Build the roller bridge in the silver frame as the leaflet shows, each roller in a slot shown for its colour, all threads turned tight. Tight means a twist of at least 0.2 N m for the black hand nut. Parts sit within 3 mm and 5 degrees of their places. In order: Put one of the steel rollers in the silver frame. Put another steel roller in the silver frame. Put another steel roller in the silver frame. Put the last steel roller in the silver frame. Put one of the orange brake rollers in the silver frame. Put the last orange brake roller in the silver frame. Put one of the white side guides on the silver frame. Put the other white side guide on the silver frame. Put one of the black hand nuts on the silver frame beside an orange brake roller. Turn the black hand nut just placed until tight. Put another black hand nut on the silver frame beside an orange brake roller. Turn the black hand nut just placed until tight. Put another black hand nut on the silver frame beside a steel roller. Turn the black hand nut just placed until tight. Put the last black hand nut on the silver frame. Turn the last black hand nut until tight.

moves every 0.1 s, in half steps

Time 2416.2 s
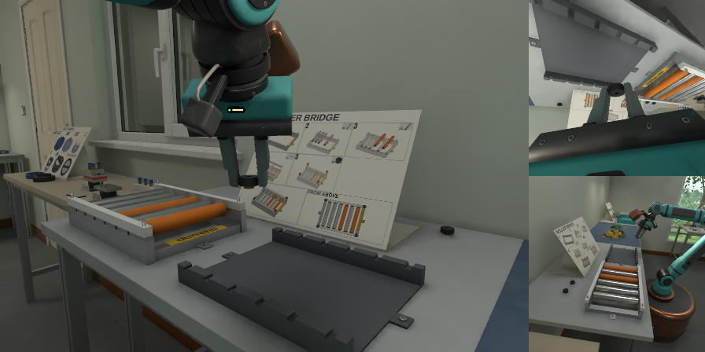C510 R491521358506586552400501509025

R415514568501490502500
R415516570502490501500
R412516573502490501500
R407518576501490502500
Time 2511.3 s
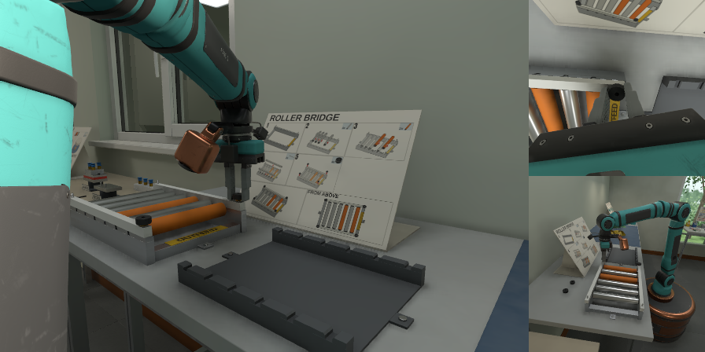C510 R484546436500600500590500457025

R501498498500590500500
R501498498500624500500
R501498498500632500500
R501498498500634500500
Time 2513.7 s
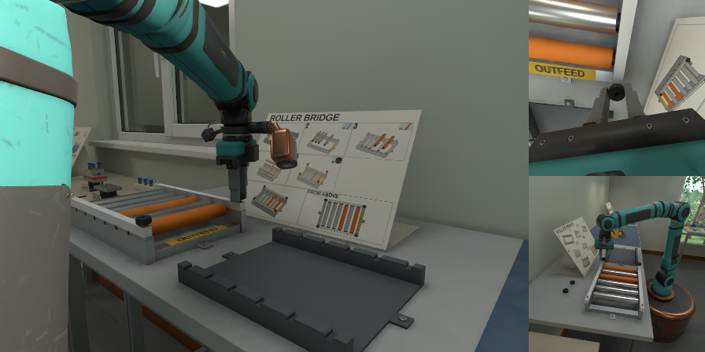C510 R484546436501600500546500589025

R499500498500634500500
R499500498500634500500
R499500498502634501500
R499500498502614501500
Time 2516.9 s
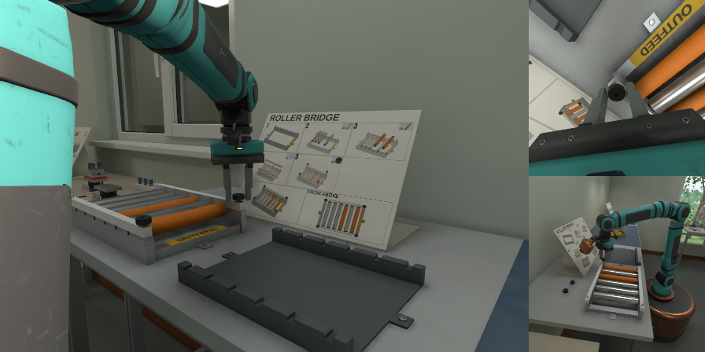C510 R484546436501600500406501466033

R501498498500366500500
R501498498499366502500
R501498498499366502500
R501498498499366502500
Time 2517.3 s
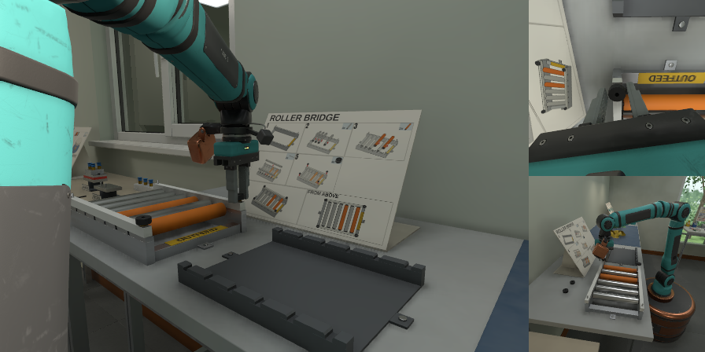C510 R484546436500600500459500409033

R499496496500366500500
R499496498500366500500
R501496498498366499500
R501498498498366499500
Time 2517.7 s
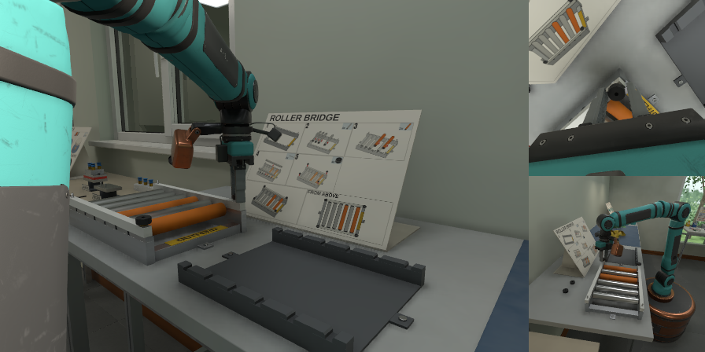C510 R484546436500600500538500407033

R501498498498366499500
R501498498500368500500
R501498498500402500500
R501498498500446500467
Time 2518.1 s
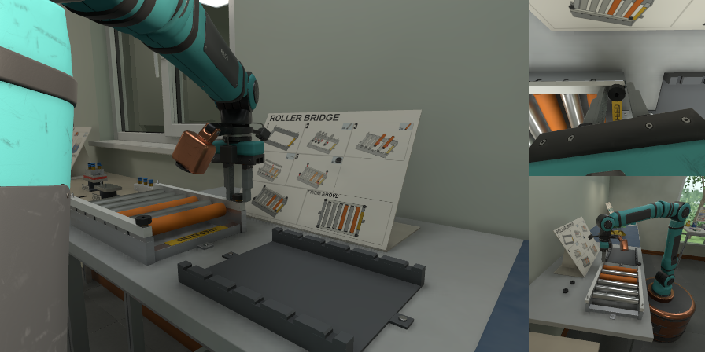C510 R484546436500600500589500454030

hold
hold
hold
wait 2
R501498498500544500500
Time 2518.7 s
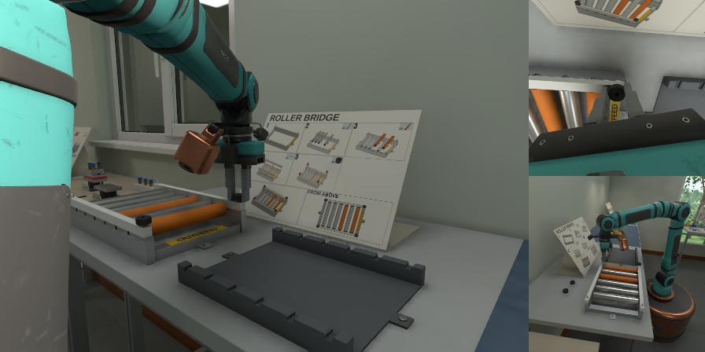C510 R484546436500600500590500456025

R501498498500588500500
R501498498500624500500
R501498498500632500500
R501498498500634500500
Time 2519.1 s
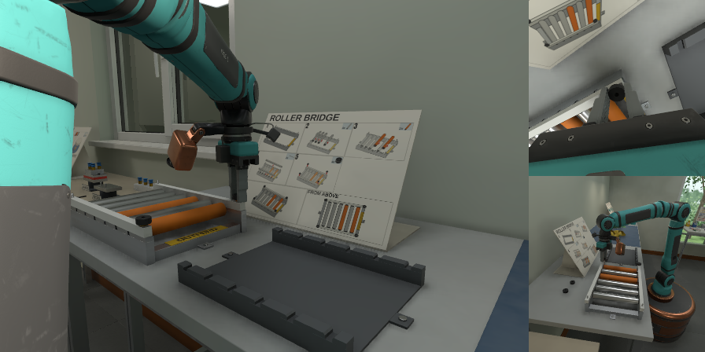C510 R484546436500600500541500409025

R501498498500634500500
R501498498500634500500
R501498498500634500500
R501498498500634500500
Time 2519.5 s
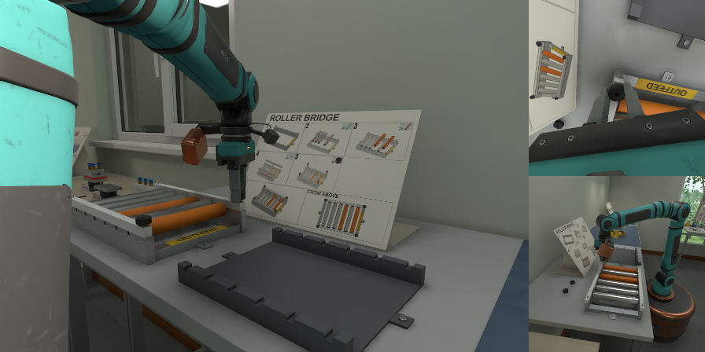C510 R484546436500600500462500407025

R501498498500634500500
R501498498501634498500
R501498498501634498500
R501498498501634498500
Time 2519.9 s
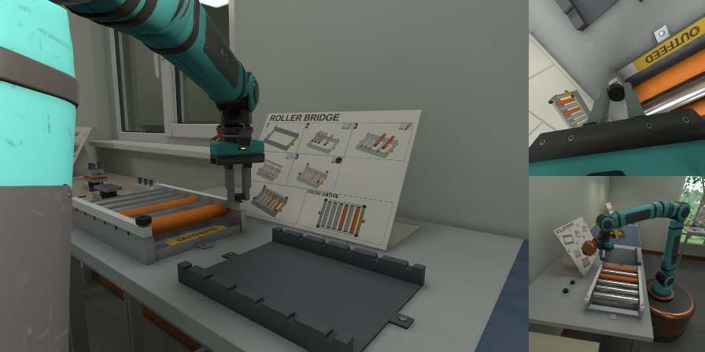C510 R484546436500600500407500463025

R499498498502634499500
R501498498502634499500
R501498498501634498500
R501498498500634500500
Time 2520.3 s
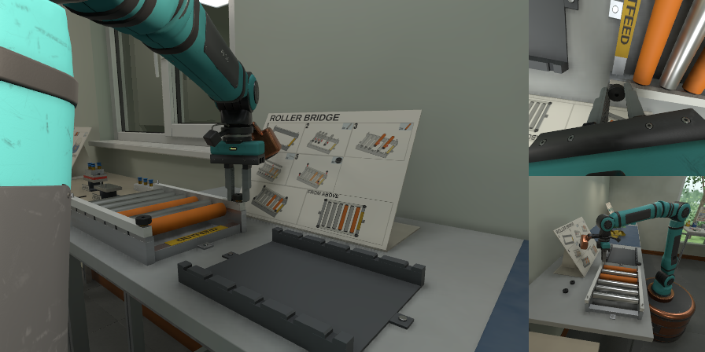C510 R484546436500600500409500541025

R499498498500634500500
R499498498500634500500
R499498498500634500500
R499498498500634500500
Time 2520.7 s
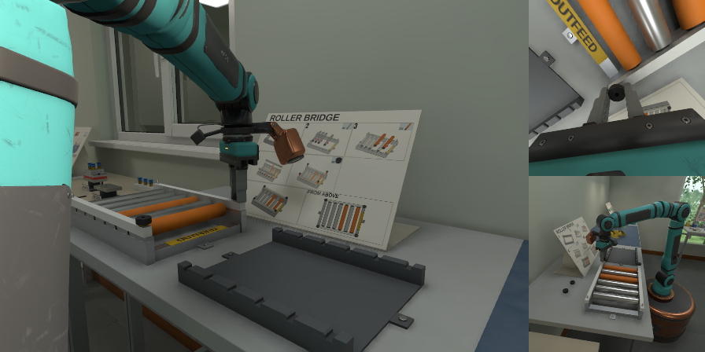C510 R484546436500600500467500594025

R499498498500634500500
R499498498500634500500
R499498498500634500500
R499498498500634500500
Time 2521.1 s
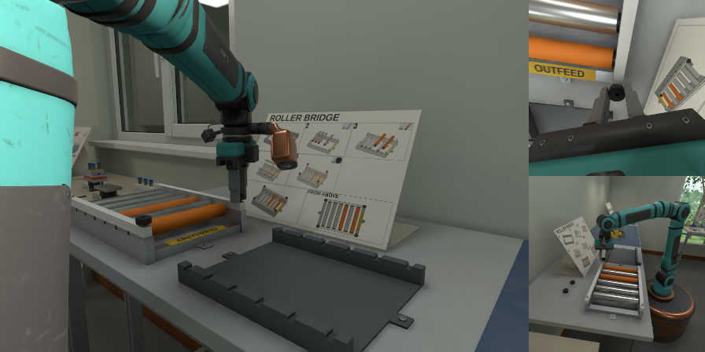C510 R484546436501600500545500589025

R499498498500634500500
R499498498500634500500
R499498498502634501500
R499498498502614501500
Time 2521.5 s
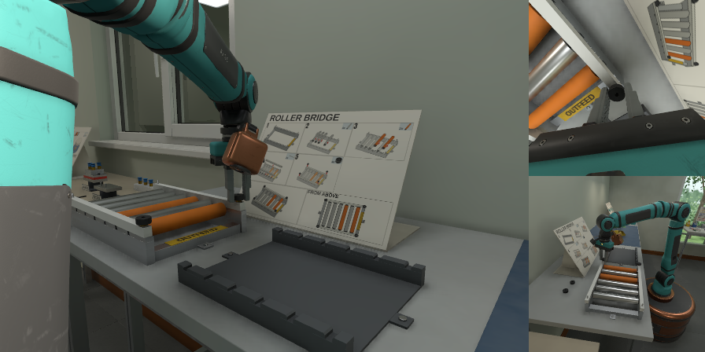C510 R484546436501600500596499530025

R499498498502572501500
R499498498499532502500
hold
hold
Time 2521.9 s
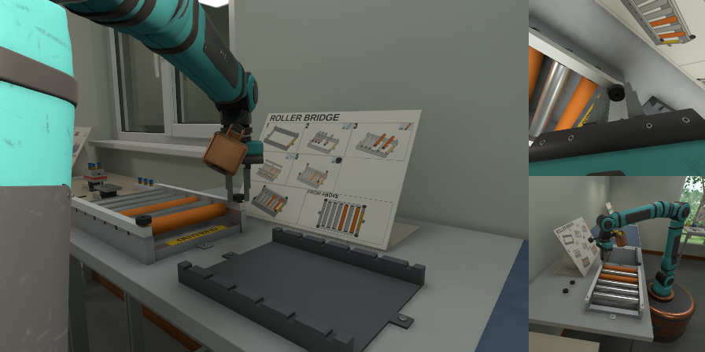C510 R484546436501600500600499507025

hold
R499498498500500500510
R499498498500500500508
hold
hold
